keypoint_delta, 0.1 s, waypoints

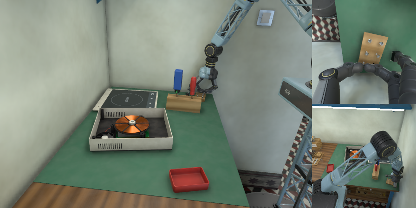R 333 523 1309, -6 100 7, -99 -7 13, 1, tips 0 -14 159, 30 95 176, 0 10 161, -30 94 176. Base. Camera 557, 2 43 90, 100 -4 0

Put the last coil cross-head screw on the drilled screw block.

R499503500497500501506501500t500505497i500500500m500492496r500500500
